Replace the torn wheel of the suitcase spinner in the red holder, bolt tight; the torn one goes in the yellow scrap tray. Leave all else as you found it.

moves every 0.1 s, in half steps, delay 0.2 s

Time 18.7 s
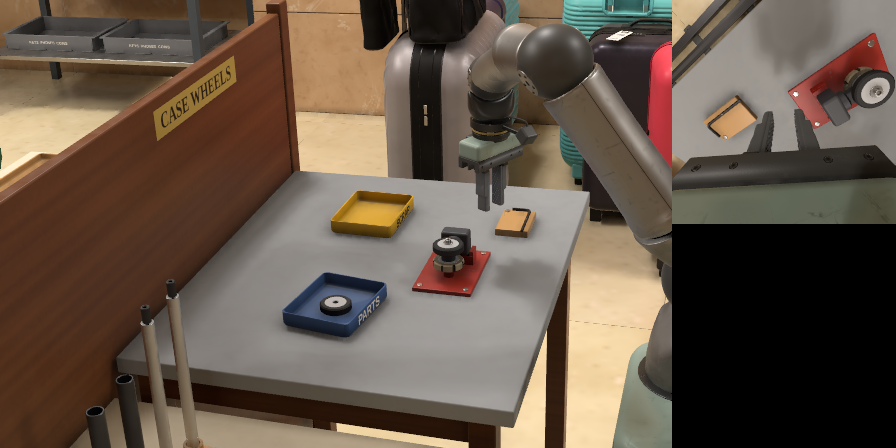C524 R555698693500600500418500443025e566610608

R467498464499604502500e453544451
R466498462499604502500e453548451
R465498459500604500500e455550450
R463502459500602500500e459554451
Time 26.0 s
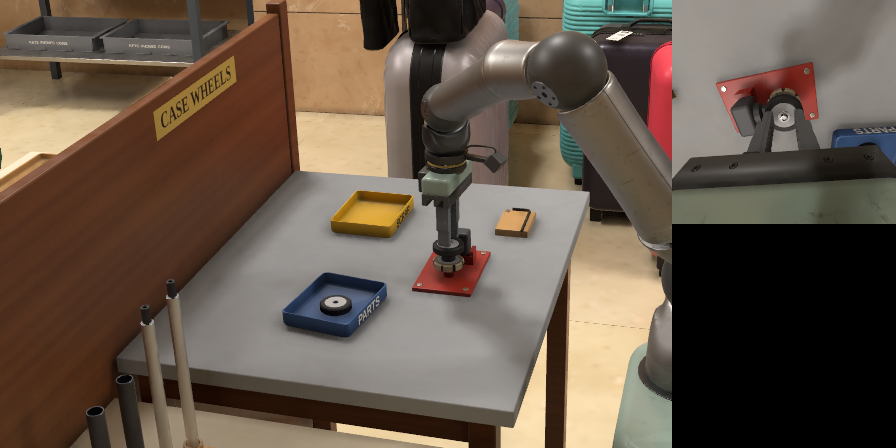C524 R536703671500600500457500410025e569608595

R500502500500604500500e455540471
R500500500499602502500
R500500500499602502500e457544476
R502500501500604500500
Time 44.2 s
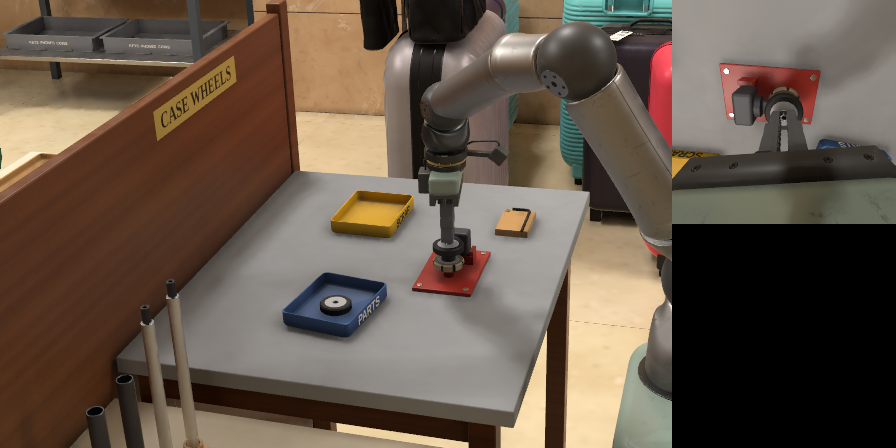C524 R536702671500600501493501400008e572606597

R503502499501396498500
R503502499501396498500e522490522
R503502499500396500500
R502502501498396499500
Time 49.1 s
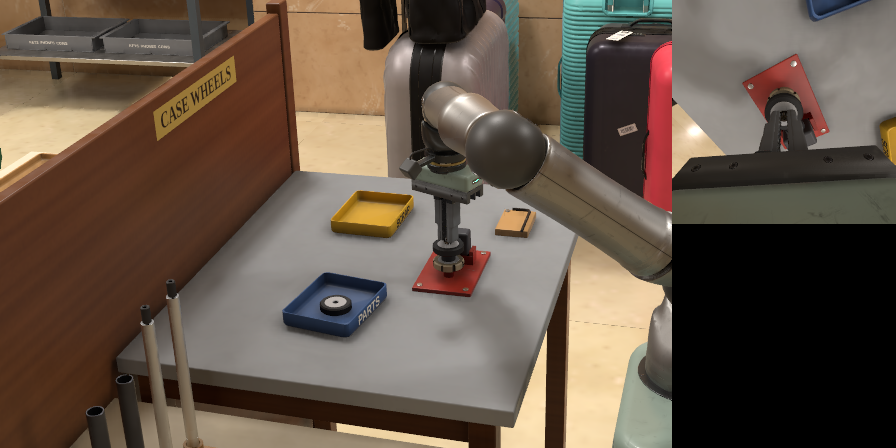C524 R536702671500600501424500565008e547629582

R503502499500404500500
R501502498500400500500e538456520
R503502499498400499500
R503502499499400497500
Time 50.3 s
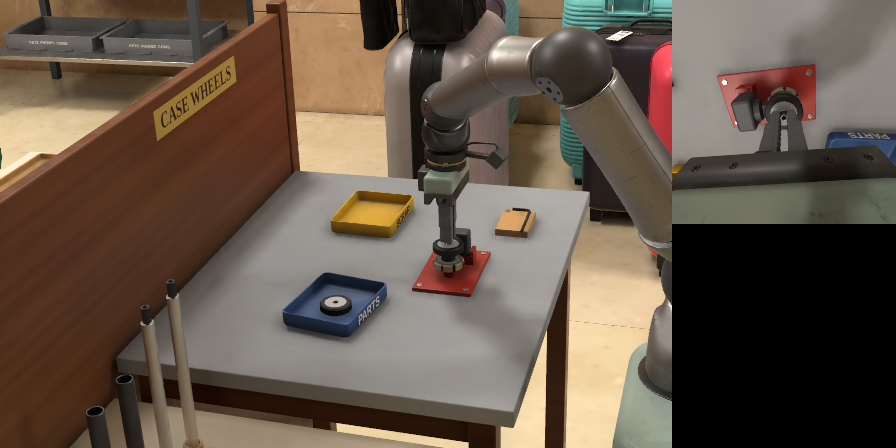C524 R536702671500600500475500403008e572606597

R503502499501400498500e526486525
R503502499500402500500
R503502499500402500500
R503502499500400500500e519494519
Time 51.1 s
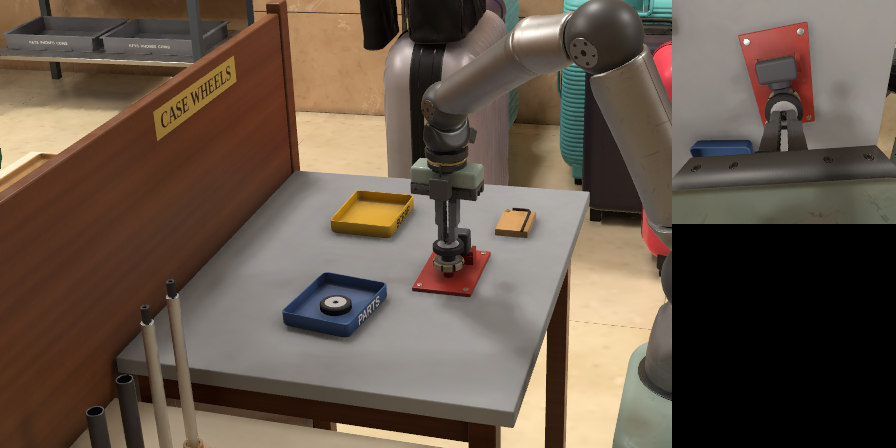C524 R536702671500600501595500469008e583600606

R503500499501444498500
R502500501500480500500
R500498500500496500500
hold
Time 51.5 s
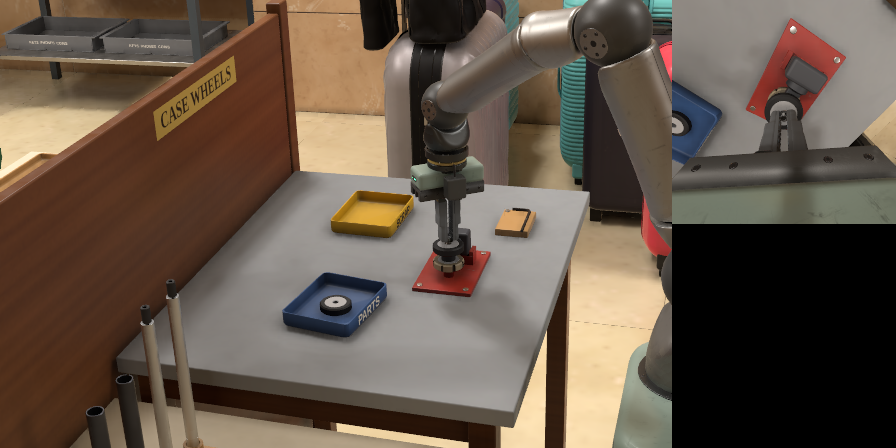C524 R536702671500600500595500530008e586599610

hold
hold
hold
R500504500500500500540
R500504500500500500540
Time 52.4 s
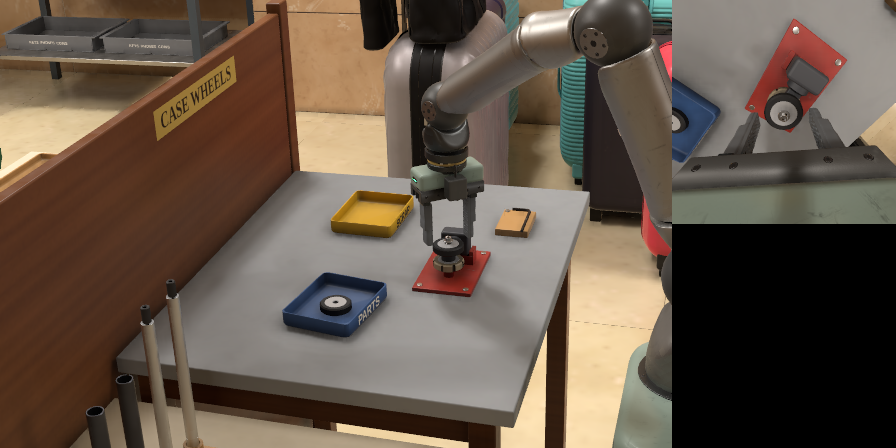C524 R536702671500600500595500532067e586599610

R500500500500504500500
R500500500500518500500
R500500500500538500500e490502491
R500500500500564500500
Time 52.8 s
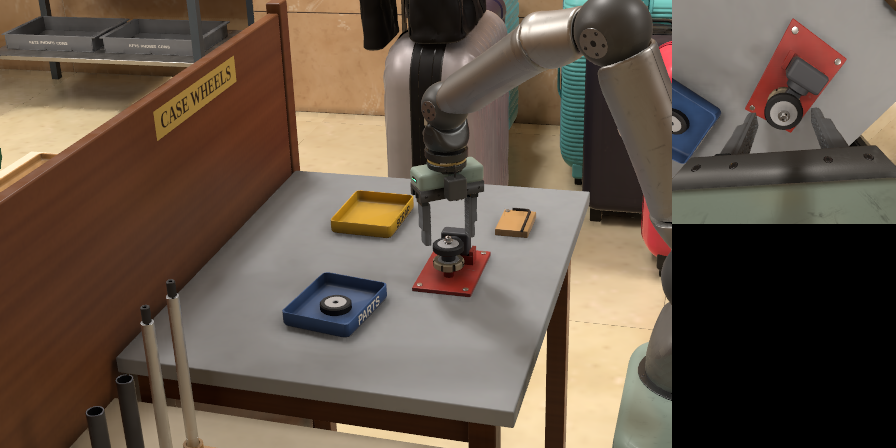C524 R536702671500600500595500531067e586599610

R501502498500584500500
R502502501500594500500e484506484
R500500500500598500500
R498500499500598500500e479508479
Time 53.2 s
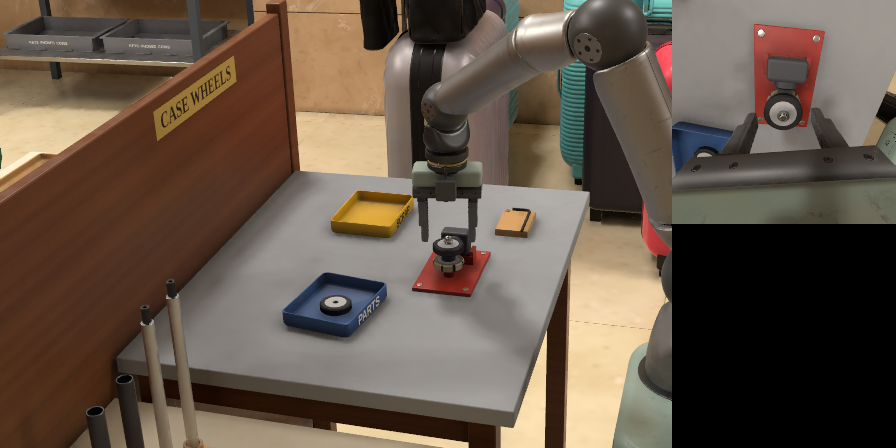C524 R536702671500600500599500485067e584600608

R500500500500598500500
R500500500500598500500e474512477
R500500500500600500500
R500502500500598500500
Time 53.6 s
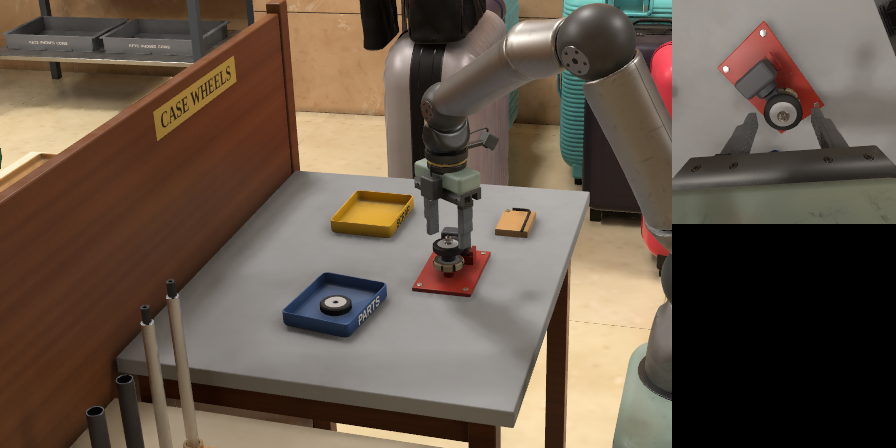C524 R536702671500600500553500415067e580602603

R499500502500598500500e467518473
R500500500500598500500
R499502497500598500500e462526469
R502502501500600500500
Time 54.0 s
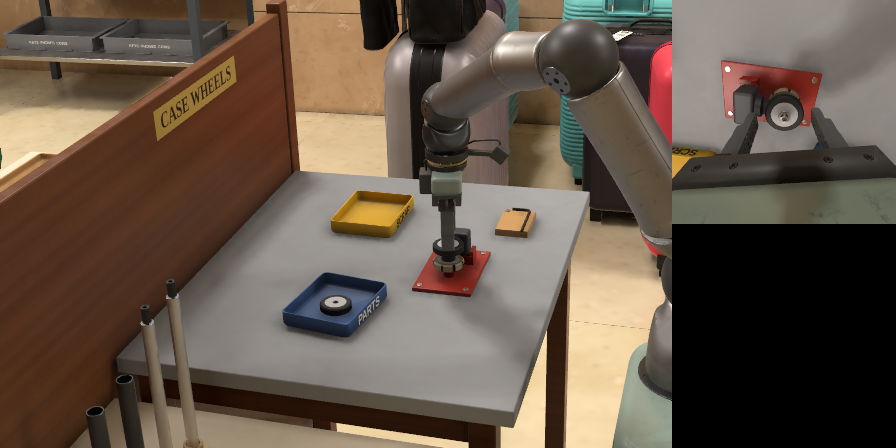C524 R536702671500600500480500402067e573605598

R500500500500598500500e459532470
R500500500499598502500
R498502499500598500500e457538471
R500502500500598500500
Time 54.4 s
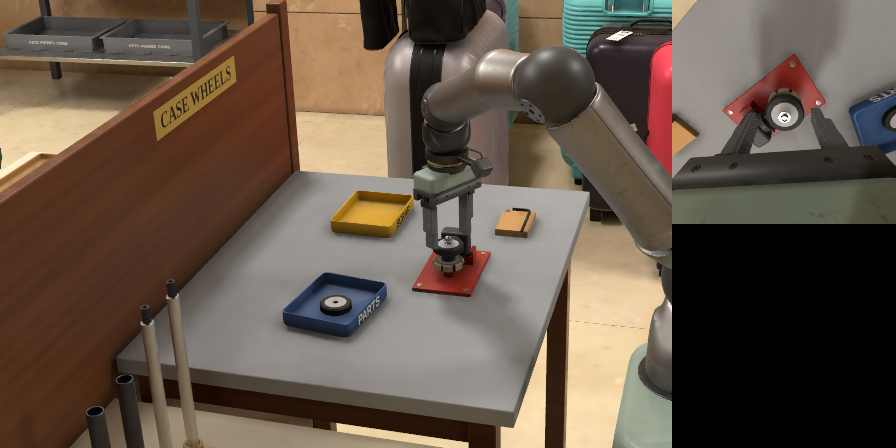C524 R536702671500600500418500443067e564611591

R500502500500594500500e459542477
R502506501500578500500
R500512500500558500500
R500516500500530500500
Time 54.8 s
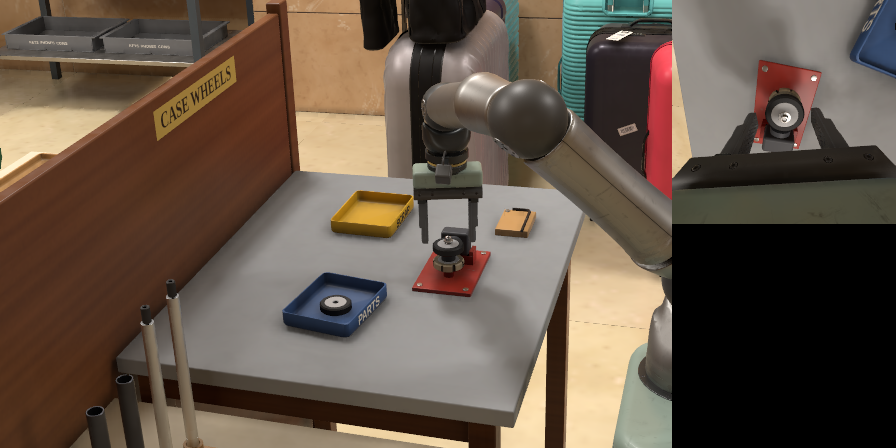C524 R536703671500600500401500513067e555620585

R500518500500508500500
R500512500
R502506501500500500460
R500502500500500500460
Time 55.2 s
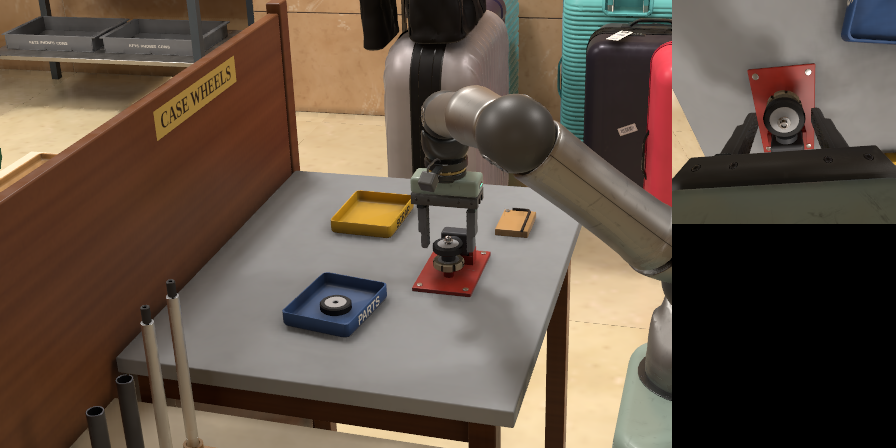C524 R536706671500600500405500532067e551624584

R500500500500500500460
R500500500500500500490
R500500500500500500490
R500500500500500500490
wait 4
R500496500
R500492500
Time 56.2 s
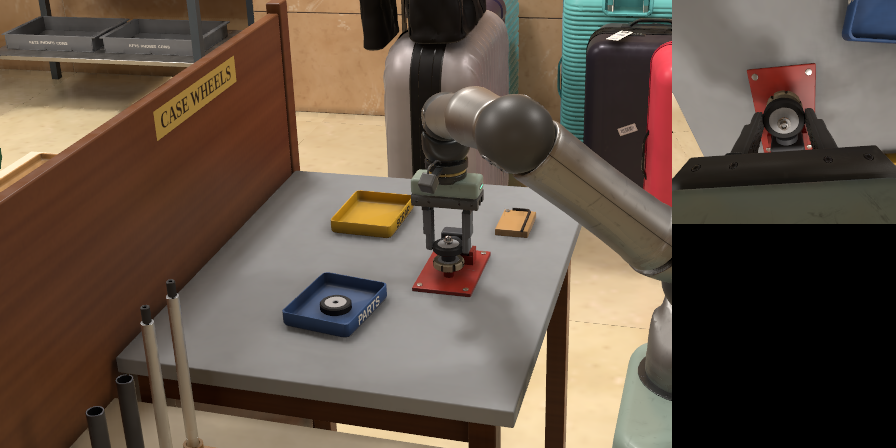C524 R536706671500600500406500533051e551624585

R500490500
R500490500e499500497
R501480498e502498494
R497468491e510492488
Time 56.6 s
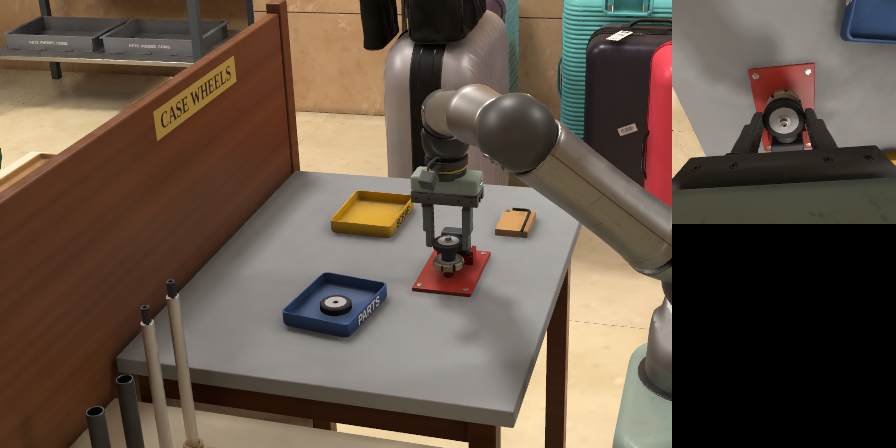C524 R536705671500600500405500533051e551624584

R487468462e519492466
R475482433e523498442
R471510419e517508434
R470538421e509516438
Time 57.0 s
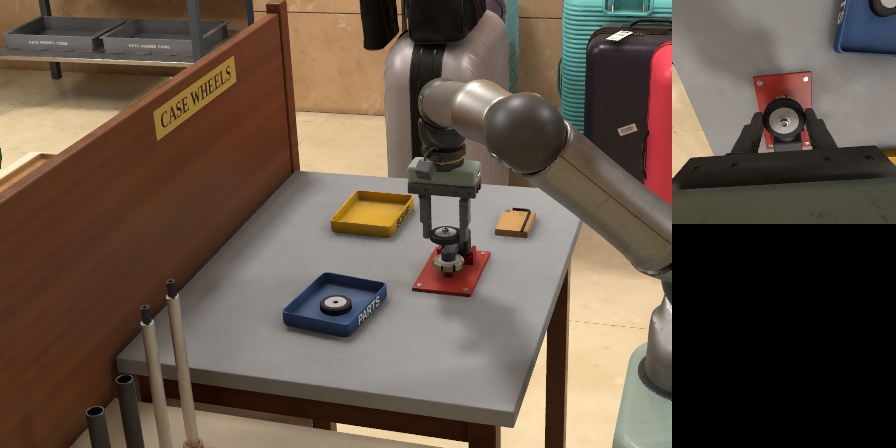C524 R534699665500600500406500533051e553623580

R478560438e500524454
R485574455e490528472
R491570476e485524489
R497554491e484518499
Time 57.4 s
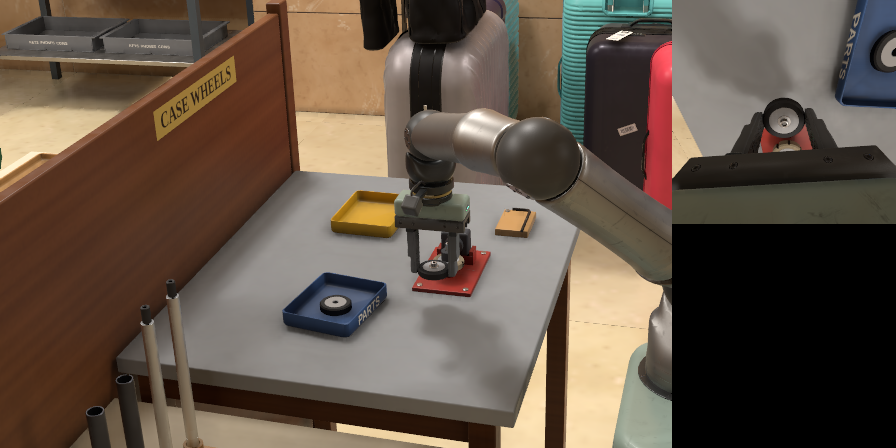C524 R528709650500600501406500533051e555626567

R500536500e487512502
R500522500
R500510500
R500502500500500500513
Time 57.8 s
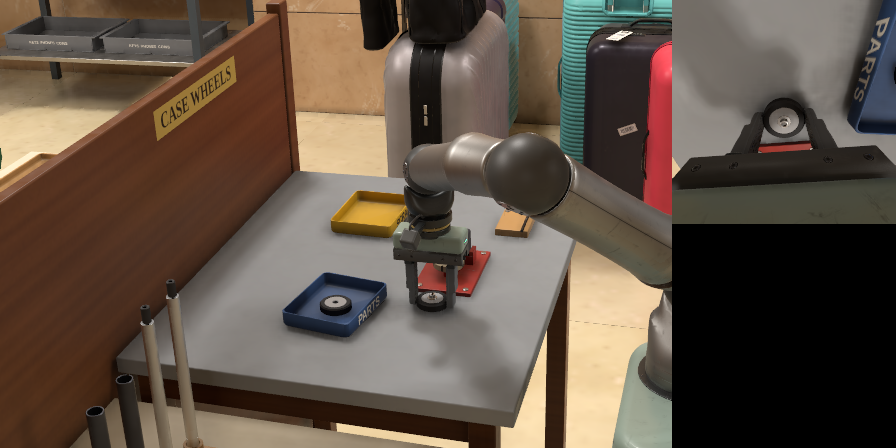C524 R527720648500600500406500533051e552631566

hold
hold
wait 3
R500480500
R501458503
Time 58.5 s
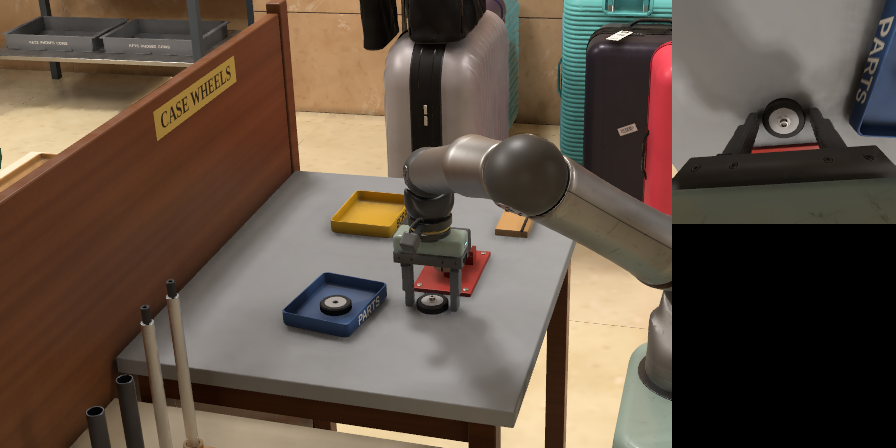C524 R527720648500600500406500533064e552631566

R506436514
R510422528e516474516
R518430554e503478537
R526448576e492480558
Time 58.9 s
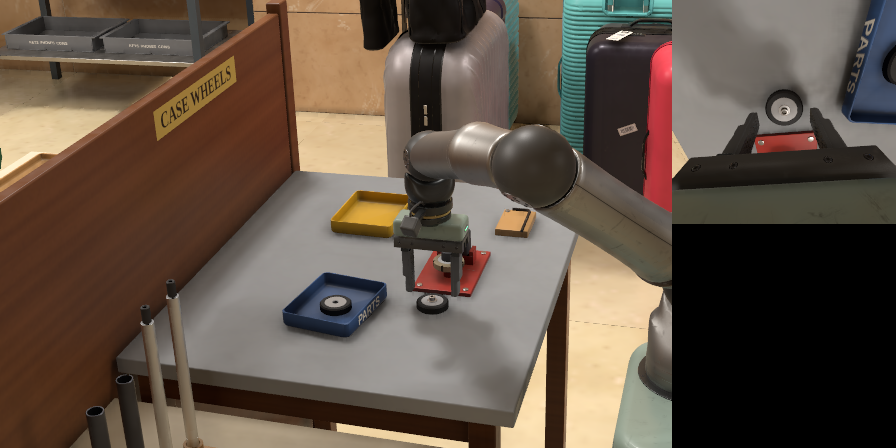C524 R528712649500600501405500533064e555627566

R532464590e487484574
R533480594e483490581
R532496596e480498584
R532512590e478506581
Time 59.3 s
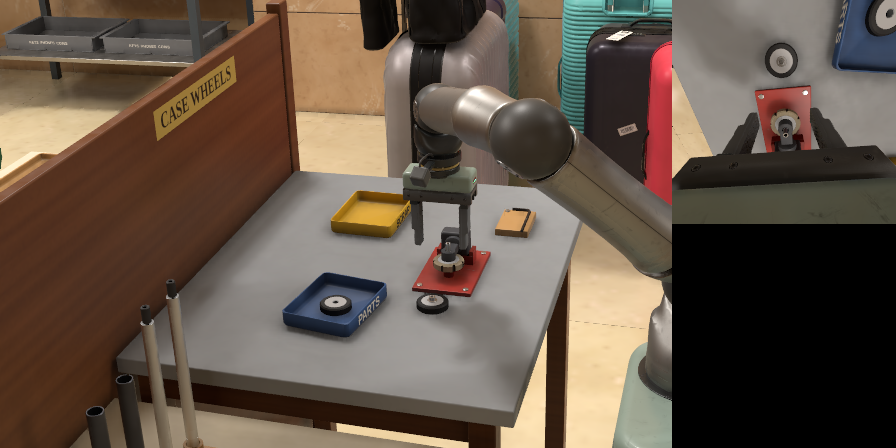C524 R532700662500600500406500533064e554623578

R522534562e479514558
R511550533e481518534
R505544512e484514516
R503528505e492510506
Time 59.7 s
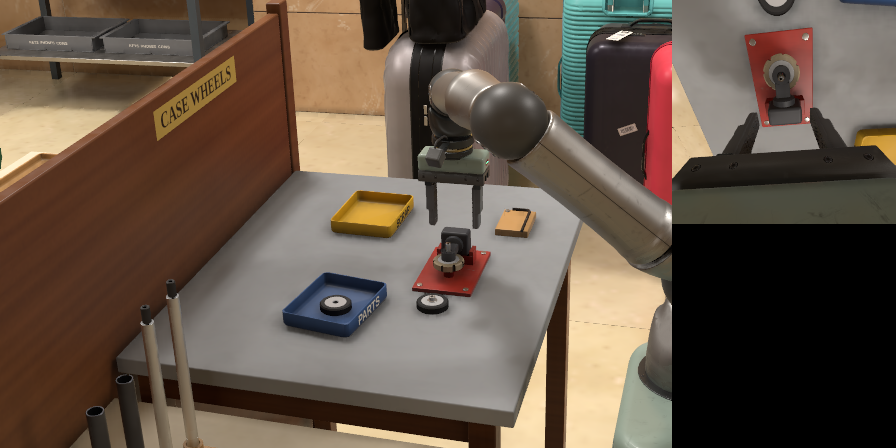C524 R540702683500600500405500533064e550624595

R500514500e496504501
Re498502499
hold
R500500500500500500460
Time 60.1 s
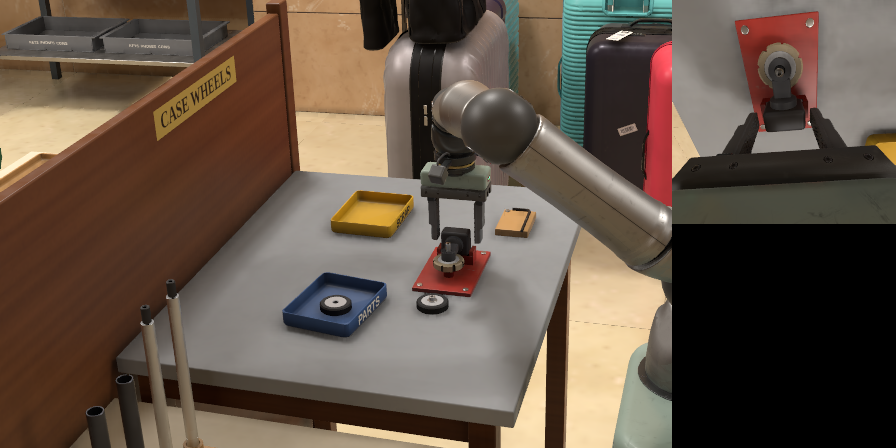C524 R541709685500600500406500533064e547626597

R500500500500500500460
R500500500500500500460
R500500500500500500490
R498500499500500500490
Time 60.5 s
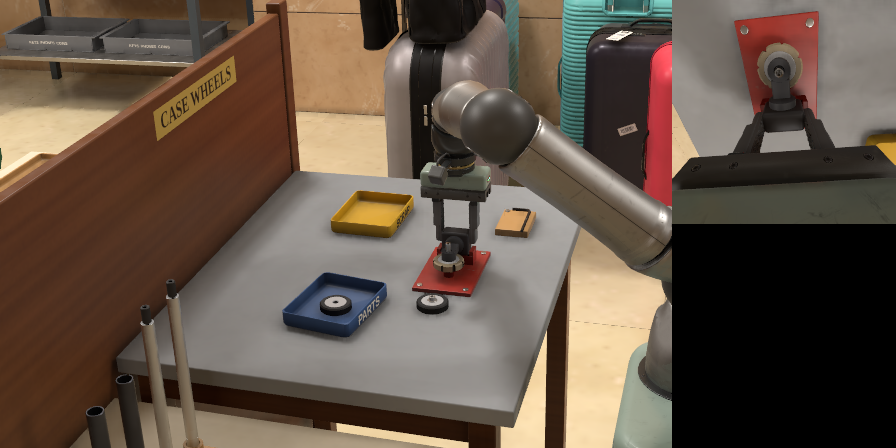C524 R540709685500600500406500533047e547626597

R498500499500500500490
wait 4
R501486498
R501468498
R500456500
R496450501
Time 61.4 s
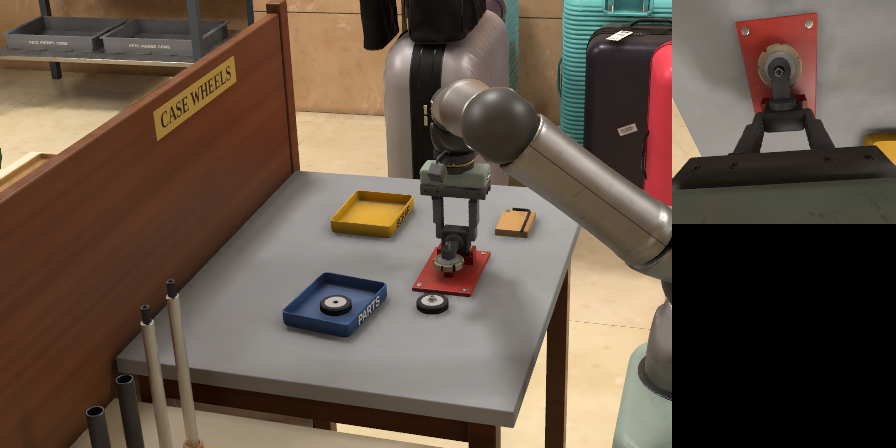C524 R541707684500600501406500533047e548626597

R479448506e506494502
R458450514e494506511
R434476523e481520526
R419504529e470532535
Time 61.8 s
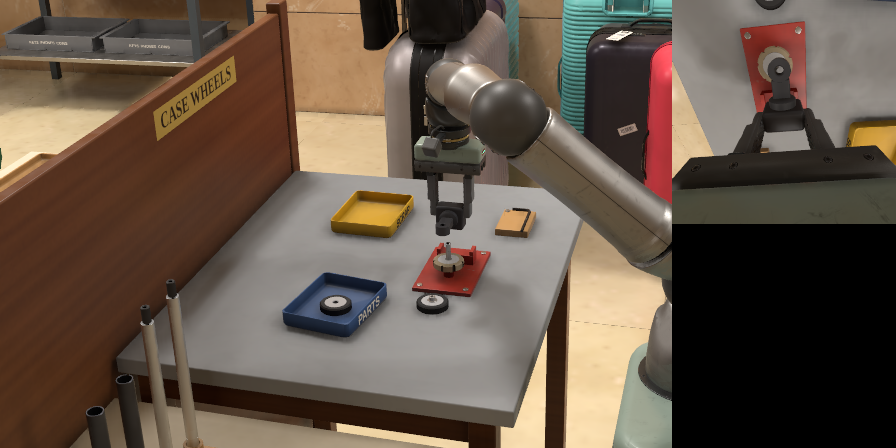C524 R537696685500600500405500533047e550623596

R418530528e465542537
R425546524e466546535
R441562519e468546528
R460570514e473542519
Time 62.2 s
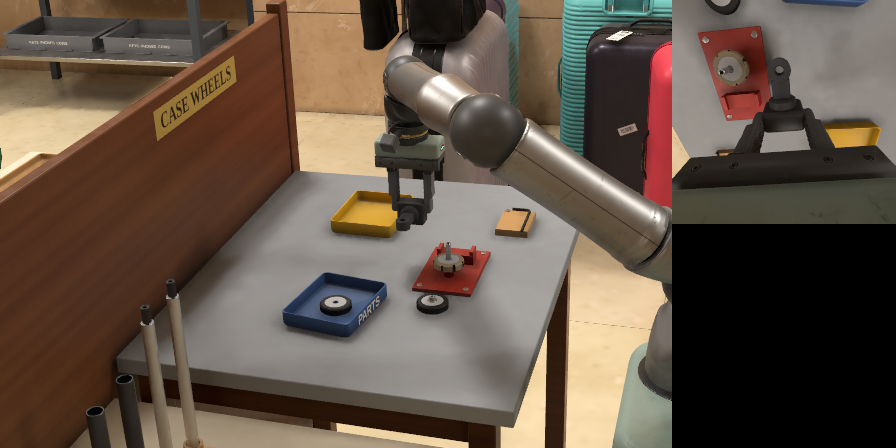C524 R520698691501600500406501533047e544630603

R477562507e482532511
R491548503e488520505
R500532500e493512502
R500518500e496506501
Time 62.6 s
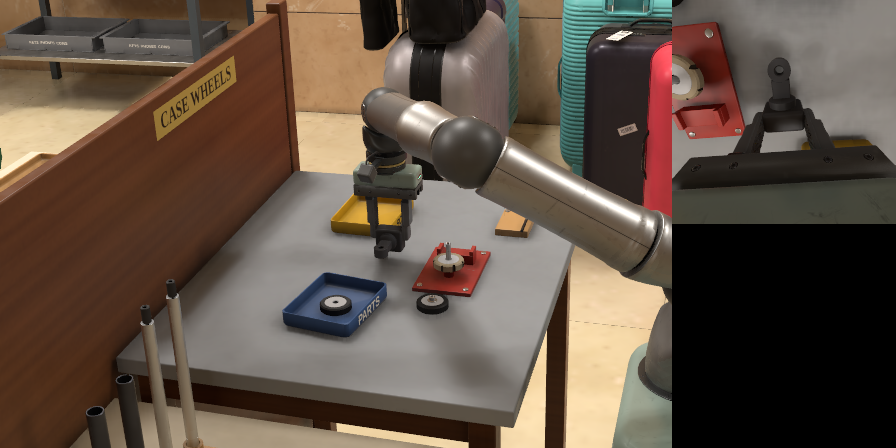C524 R512712694501600500406501533047e538639608

R500508500e498504499
R500504500500498500517
hold
hold
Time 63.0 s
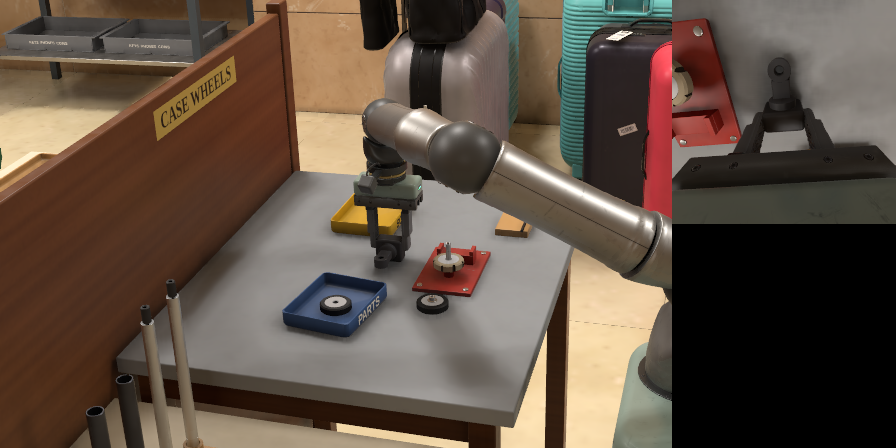C524 R512715694500600500405500533047e537641609

hold
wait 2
R500482500
R503460499500500500503
R512440487
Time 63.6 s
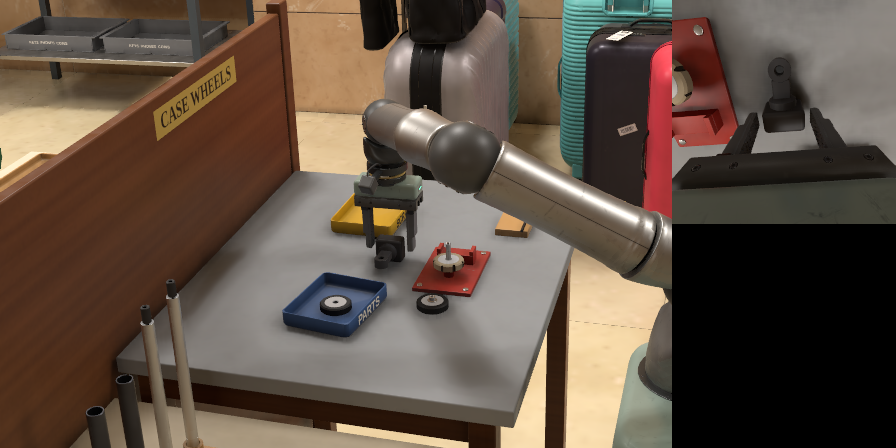C524 R512715694500600500405500532064e537641609

R525430474e522462469
R543442457
R558464443
R569480436
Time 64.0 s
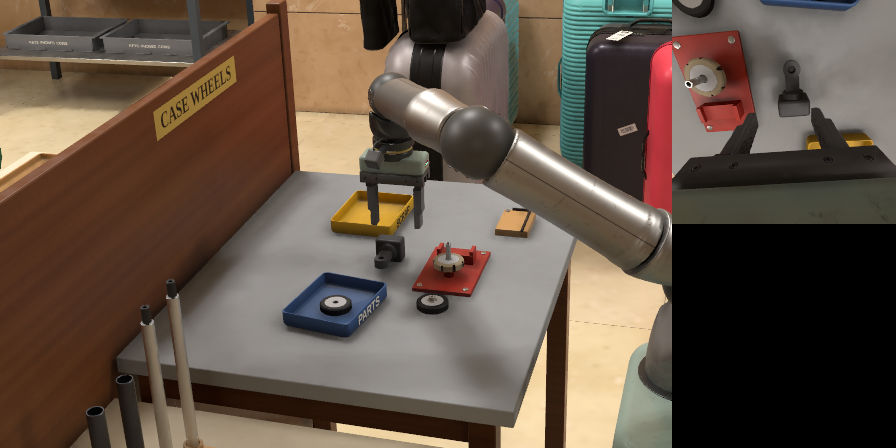C524 R517702690500600500405500532067e541635605

R569494434e536464432
R561520442e525482441
R549544453e516494457
R529556474e500506481
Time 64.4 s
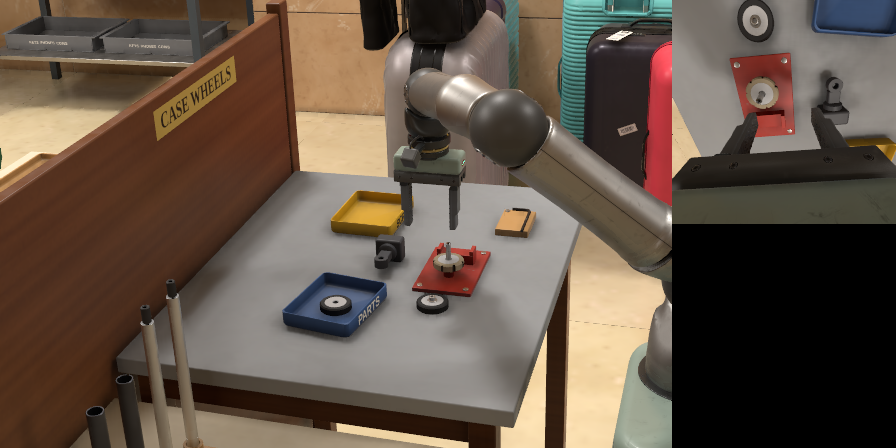C524 R531699676500600500405500532067e549624590

R509558492e485516500
R500548500e483516507
R500528500
R500514500
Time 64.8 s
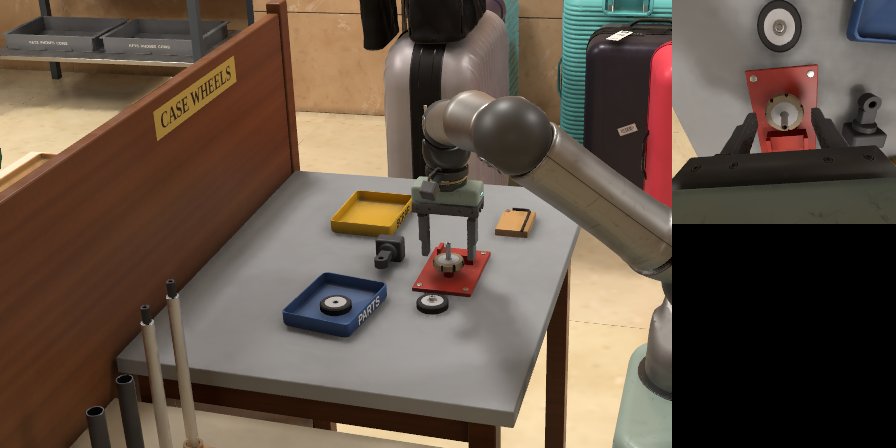C524 R536710671500600500405500532067e550625585

hold
hold
R500500500500500500460
R500500500500500500460
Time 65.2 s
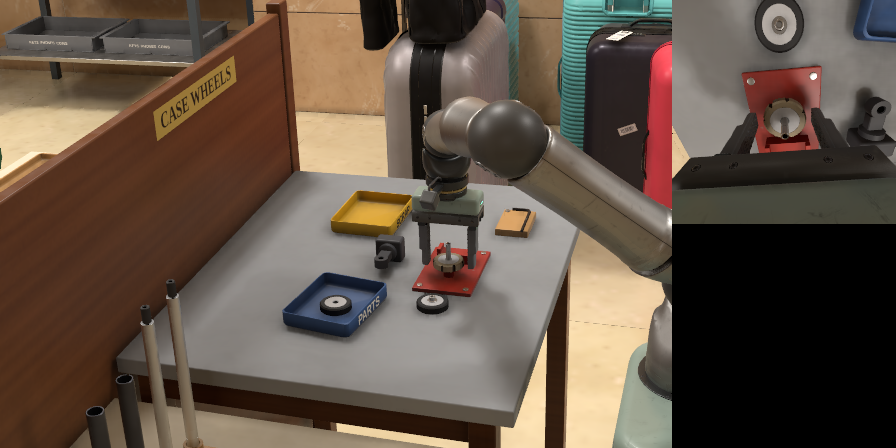C524 R536714671500600500405500532067e548627586

R500500500500500500460
R500500500500500500490
R500500500500500500490
R500500500500500500490
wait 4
R500482500
R500462500
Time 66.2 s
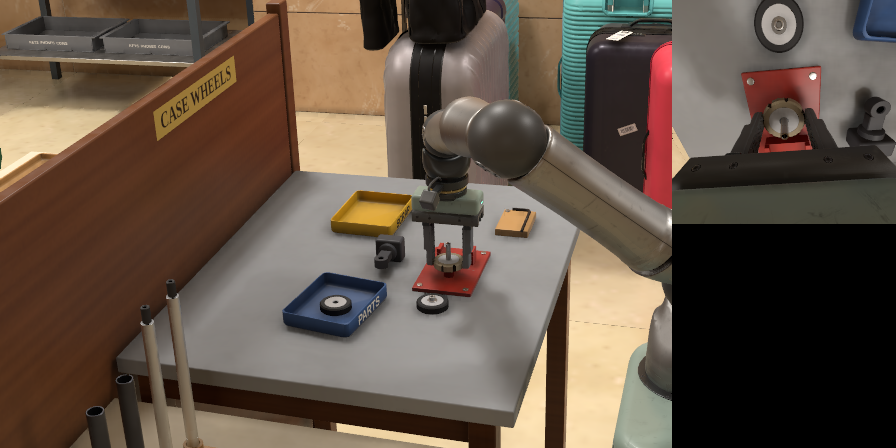C524 R536714671500600500405500532051e549627586

R500448500
R498444506
R483452534e494500525
R464466568
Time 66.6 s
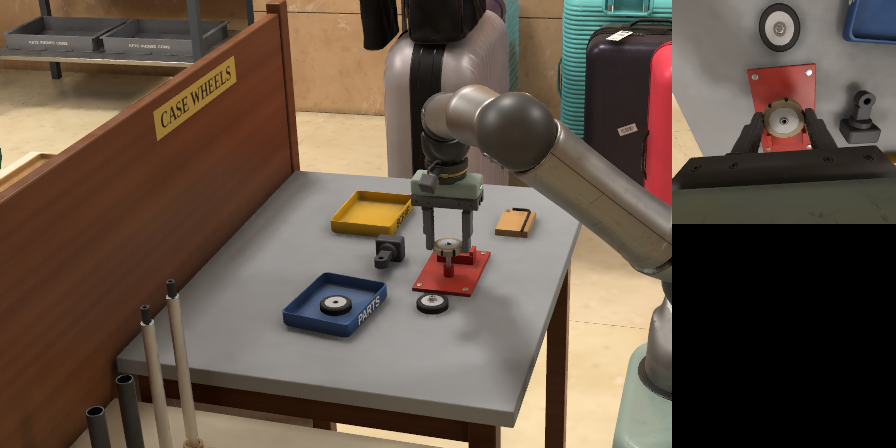C524 R536707671500600500405500532051e551624585

R454486586
R452500592
R451508594e466542592
R451512594e471548591
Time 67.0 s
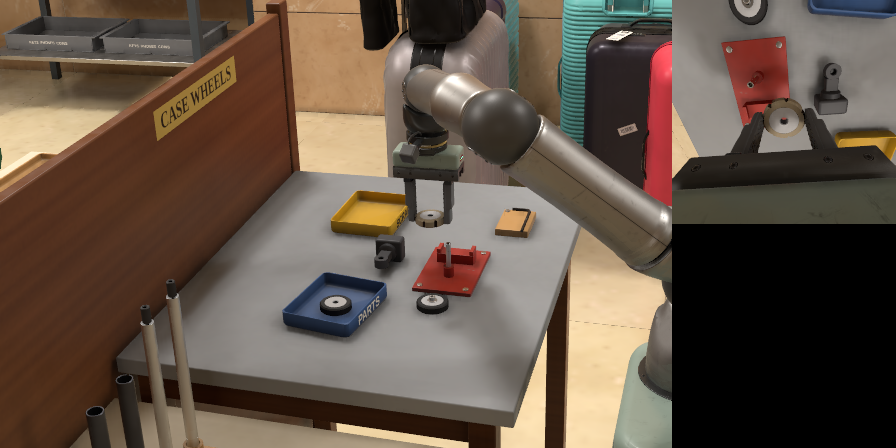C524 R529699684501600500405501532051e548626596

R449514593e479550594
R451518594e487552599
R452522592e495556601
R453524590e503560604
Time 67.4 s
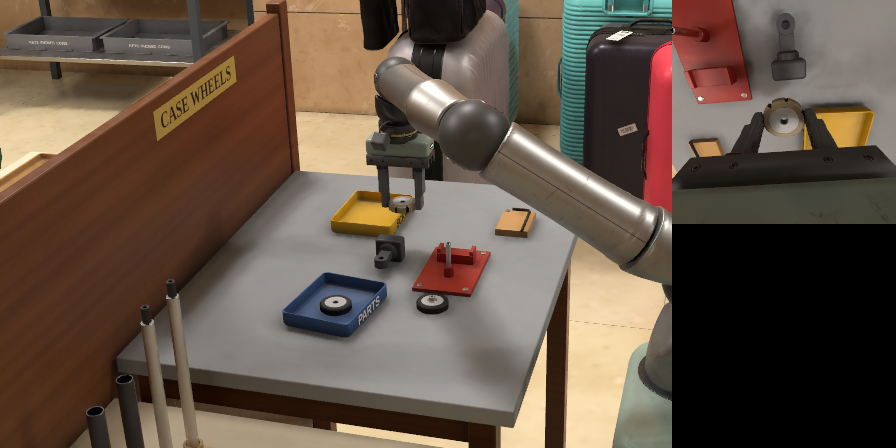C524 R517701707501600500405501532051e541636617

R455526582e510560600
R463528570e517556591
R475528547e514544563
R486524525
